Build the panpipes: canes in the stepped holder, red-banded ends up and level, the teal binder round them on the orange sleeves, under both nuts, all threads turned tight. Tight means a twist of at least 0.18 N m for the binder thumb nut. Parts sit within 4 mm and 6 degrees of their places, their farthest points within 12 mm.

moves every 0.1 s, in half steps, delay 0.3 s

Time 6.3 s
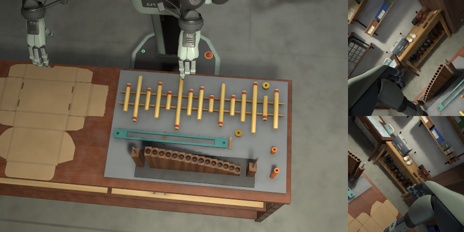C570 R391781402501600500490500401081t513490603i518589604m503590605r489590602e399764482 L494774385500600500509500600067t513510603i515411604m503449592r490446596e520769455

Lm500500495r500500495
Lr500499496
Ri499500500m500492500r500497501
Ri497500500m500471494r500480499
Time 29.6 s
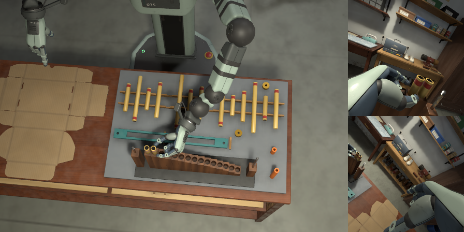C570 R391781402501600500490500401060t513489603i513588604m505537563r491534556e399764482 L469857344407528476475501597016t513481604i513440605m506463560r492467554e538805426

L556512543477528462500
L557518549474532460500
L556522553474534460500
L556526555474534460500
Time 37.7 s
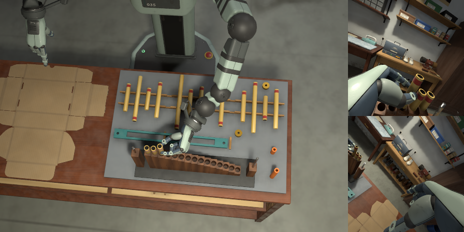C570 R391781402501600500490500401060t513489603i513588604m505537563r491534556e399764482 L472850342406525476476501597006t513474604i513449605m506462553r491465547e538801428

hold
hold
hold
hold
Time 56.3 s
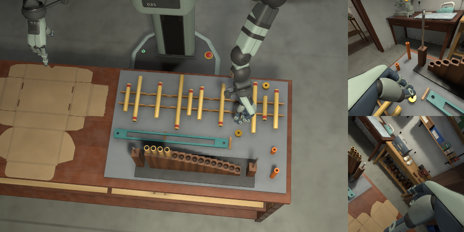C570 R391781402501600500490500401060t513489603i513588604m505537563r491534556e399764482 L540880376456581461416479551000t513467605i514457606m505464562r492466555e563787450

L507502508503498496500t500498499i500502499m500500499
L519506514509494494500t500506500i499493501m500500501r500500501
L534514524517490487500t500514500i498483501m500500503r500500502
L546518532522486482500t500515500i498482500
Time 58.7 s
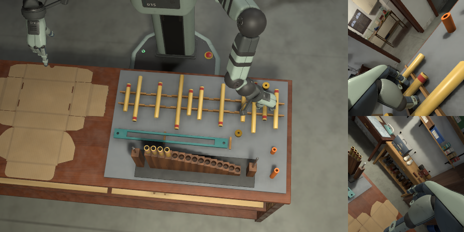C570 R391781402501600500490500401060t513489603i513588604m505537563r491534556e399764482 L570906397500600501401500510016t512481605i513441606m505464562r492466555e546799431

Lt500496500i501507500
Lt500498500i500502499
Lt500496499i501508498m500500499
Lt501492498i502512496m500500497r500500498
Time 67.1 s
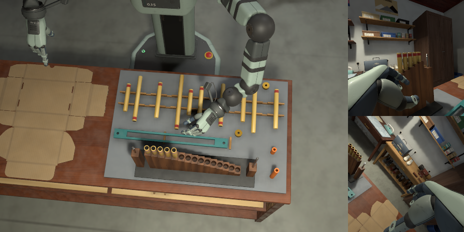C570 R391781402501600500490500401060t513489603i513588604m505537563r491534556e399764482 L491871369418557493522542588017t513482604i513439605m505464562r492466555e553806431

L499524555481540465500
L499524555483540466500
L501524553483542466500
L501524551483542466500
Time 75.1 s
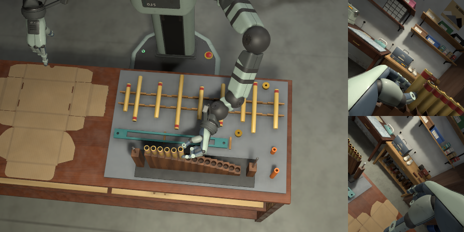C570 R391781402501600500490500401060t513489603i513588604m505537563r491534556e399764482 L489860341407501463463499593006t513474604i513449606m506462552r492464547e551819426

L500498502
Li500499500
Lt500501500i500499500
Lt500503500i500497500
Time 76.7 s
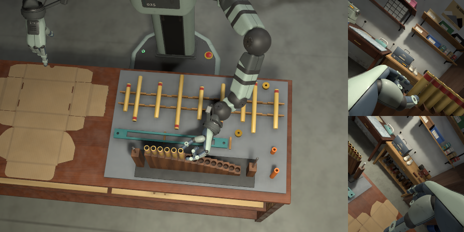C570 R391781402501600500490500401060t513489603i513588604m505537563r491534556e399764482 L493863343407500463463500593017t512482604i513440606m506464562r492466555e554821427

L448514563480540459500
L440516563480540461500
L434518562478540461500
L430520561478542461500
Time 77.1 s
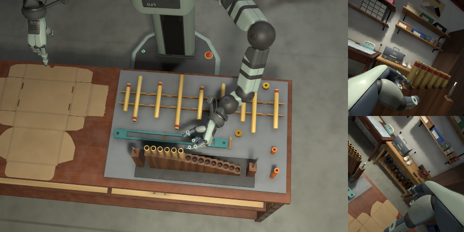C570 R391781402501600500490500401060t513489603i513588604m505537563r491534556e399764482 L491865354404521481484516597018t512482604i513439606m506464562r492466555e555815429

L428520560477542462500
L428520562479542465500
L428522562479542465500
L426524562477542464500
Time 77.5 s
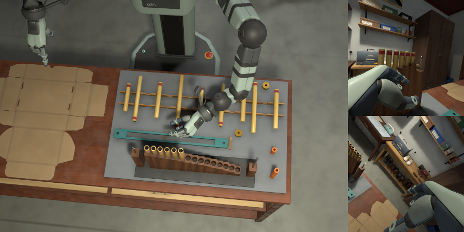C570 R391781402501600500490500401060t513489603i513588604m505537563r491534556e399764482 L477870368412548504522531592018t512482604i513439606m506464562r492466555e546808427

L426524562474544466500
L430524563474544468500
L431524563476544468500
L433524564476544468500
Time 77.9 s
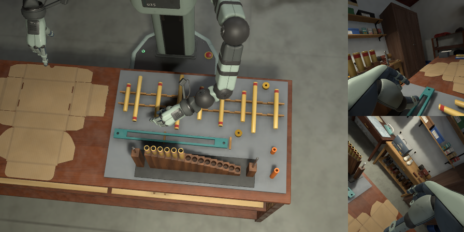C570 R391781402501600500490500401060t513489603i513588604m505537563r491534556e399764482 L461876382433572519558535574018t512482604i513439606m506464562r492466555e530802427

L436524562474544470500
L438526561472544469500e425490527
L443528557472542469500e444492525
L450526553473542472500e453496521
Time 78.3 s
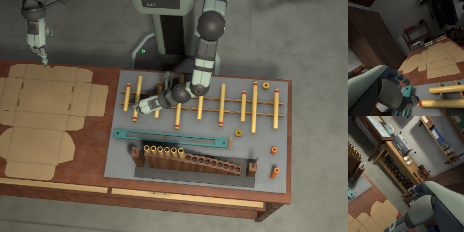C570 R391781402501600500490500401060t513489603i513588604m505537563r491534556e399764482 L447882396460589522586528542018t512482604i513439606m506464562r492466555e512797430

L458530546473540474500e455502519
L467534538476534477500e460508514
L482538525487520485500e480520498
L494538509495506495500e499528484
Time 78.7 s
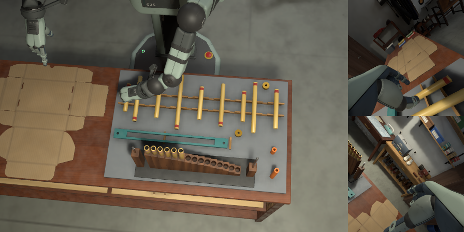C570 R390781402501600500490500401060t513489603i513588604m505537563r491534556e399764482 L435889408488599511599512507018t512482604i513439606m506464562r492466555e497795436

L502524500e505522485
hold
hold
L501498504
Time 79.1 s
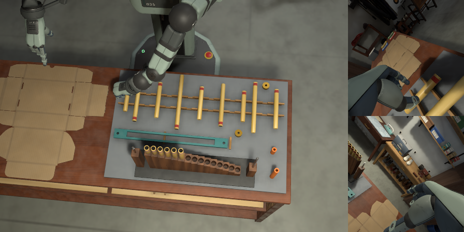C570 R390781402501600500490500401060t513489603i513588604m505537563r491534556e399764482 L430897412500600500599500490018t512482604i513439606m506464562r492466555e492799436

L501502504
L505514503e508514489
L508526502e514524481
L506530501e517530477
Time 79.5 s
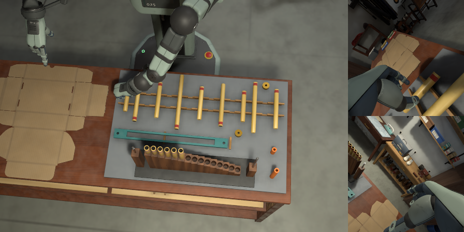C570 R391781402501600500490500401060t513489603i513588604m505537563r491534556e399764482 L430898412500600500599500490018t512482604i513439606m506464562r492466555e493799435

L504526501t500498500i500504499e515528479
L502516502t500495500i500507499e509520488
Lt500495500i500506500
Lt500495500i500504500
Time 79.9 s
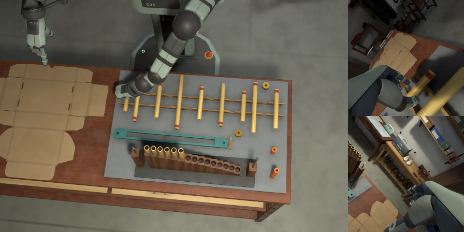C570 R391781402501600500490500401060t513489603i513588604m505537563r491534556e399764482 L431903412500600500599500490018t512482604i513439606m506464562r492466555e495803432

Lt500496500i500504500
Lt500496500i500505500
Lt500496500
Lt500499500i500501500
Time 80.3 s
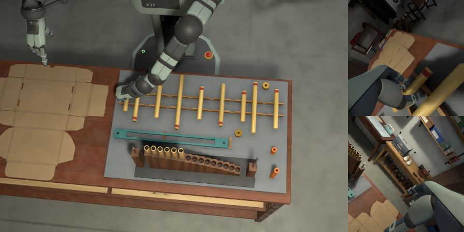C570 R390781402501600500490500401060t513489603i513588604m505537563r491534556e399765482 L431906413500600500599500490010t513477604i513445605m506464562r492466555e496805431

Lt500495498i501505498
Lt501491497i502509497m500500497r500500498
L504496501
L504480501i501509497r500500497e513490499
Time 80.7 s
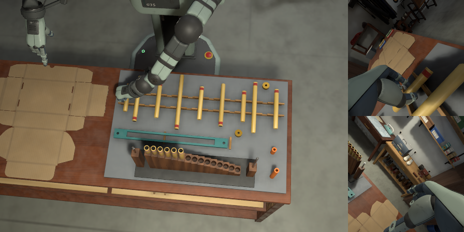C570 R391781402501600500490500401060t513489603i513588604m505537563r491534556e399765482 L431905413500600500599500490007t513475605i513447606m506464562r492466555e496805431

L504460499500498502500i501510497m500500497e525482497
L512452490506490509500r500500498e543484491
L521454480515478517500m500500497r500500498e561492484
L532454466519466525500
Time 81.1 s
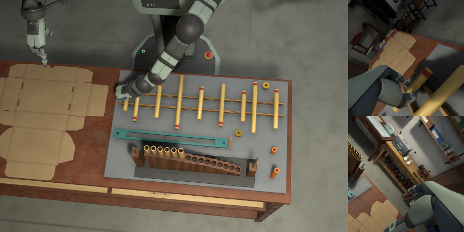C570 R390781402501600500490500401060t513489603i513588604m505537563r491534556e399764482 L431903412500600500600500490005t513474604i513448605m506464559r492466553e497804431

L544454456522460529500t500491498i501509497m500500497r500500498
L552454450524456532500
L554456448524456532500m500500498r500499498
L556458446524456532500
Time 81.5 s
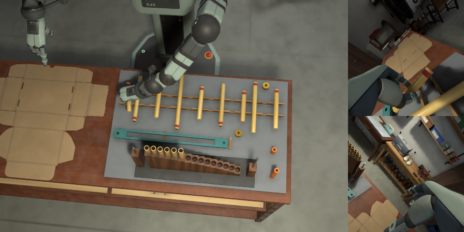C570 R391781402501600500490500401060t513489603i513588604m505537563r491534556e399764482 L436892407484598510598515511005t513474604i513449605m506463556r492466550e510801428

L559460445524456532500m500499499r500499498
L563460444524456534500
L565462444522456533500
L565462444522458533500
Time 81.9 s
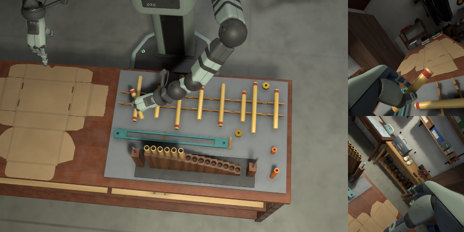C570 R391781402501600500490500401060t513489603i513588604m505537563r491534556e399764482 L447883395457588517583532546005t512474604i513449605m506463554r492465548e531804426

L565462444521458535500r500499499
L567462445521458535500
L568462447519458535500
L568464449519458537500
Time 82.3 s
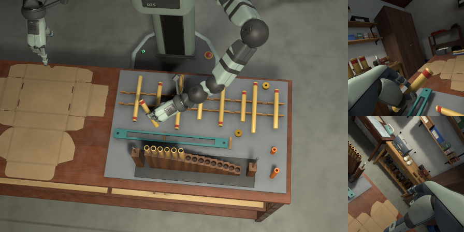C570 R391781402501600500490500401060t513489603i513588604m505537563r491534556e399764482 L460874382431571513553538575006t512474604i513449605m506462553r492465547e549810428

L568466449518458539500
L568466451518460539500
L567468453518460539500
L565470454518460541500
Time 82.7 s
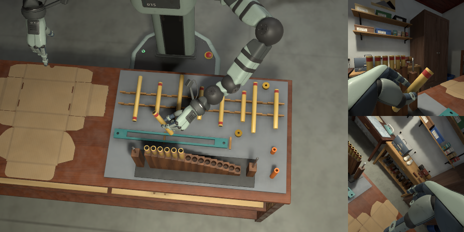C570 R391781402501600500490500401060t513489603i513588604m505537563r491534556e399764482 L474865369413548496515535592006t512474604i513449605m506462553r492464546e562816433

L562472456516460542500
L558474459516462542500
L549478463514466540500
L526488463510474529500
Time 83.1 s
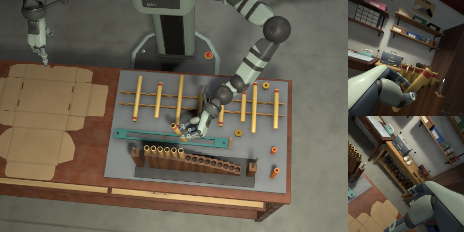C570 R391781402501600500490500401060t513489603i513588604m505537563r491534556e399764482 L489858358406522473477520595006t512474604i513449605m506462553r492464546e570821437

L506498460506484518500
L491504463502492509500
L486506468
L489504483
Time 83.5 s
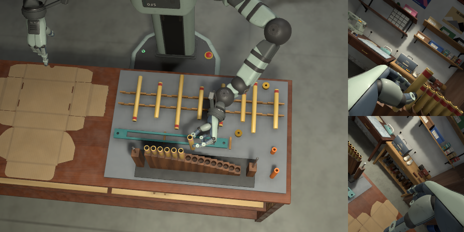C570 R391781402501600500490500401060t513489603i513588604m505537563r491534556e399764482 L498854348412502453453502588006t512474604i513449605m506462553r492464546e571824437

L496500497500500500500t502491497
hold
hold
L496500499502500502500
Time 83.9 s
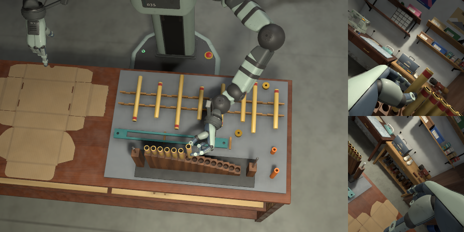C570 R391781402501600500490500401060t513489603i513588604m505537563r491534556e399764482 L496855342413500452452501587006t512474604i513449605m506462553r492464546e566826433

L493502494
L493502496502500502500
L494500499502500502500
L498502502
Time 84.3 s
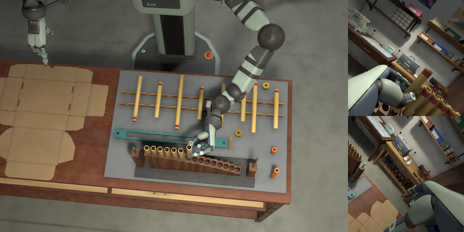C570 R391781402501600500490500401060t513489603i513588604m505537563r491534556e399764482 L496855341413500451451499587006t513474604i513449605m506462553r492464546e565826433

L500506502
L500510502
L500512502
L500508502
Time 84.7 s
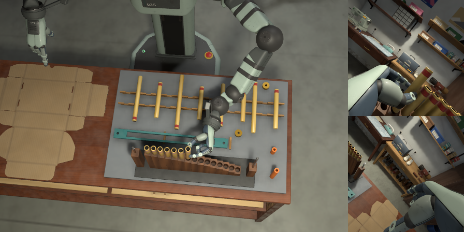C570 R391781402501600500490500401060t513489603i513588604m505537563r491534556e399764482 L495856341413499451451498587006t513474604i513449605m506462553r492464546e564827432

hold
hold
L499510504
L497522504498500498500
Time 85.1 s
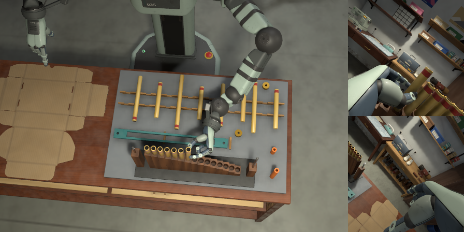C570 R391781402501600500490500401060t513489603i513588604m505537563r491534556e399764482 L495858340413499451451498587006t513474604i513449605m506462553r492464546e563828431

L498524502499500496500
L498522502501500496500t500493498i501506498
L500512502t500498500i500502500
Lt500501500i500499500
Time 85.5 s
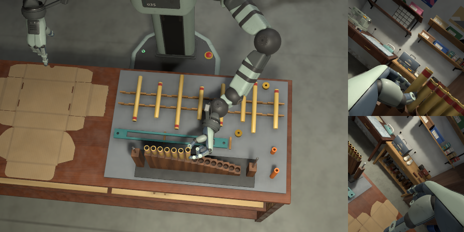C570 R391781402501600500490500401060t513489603i513588604m505537563r491534556e399764482 L494862341413500451451499587006t513474604i513449605m506462553r492464546e563830431

hold
Lt500501500
Lt500501500i500499500
Lt500503500i500497500
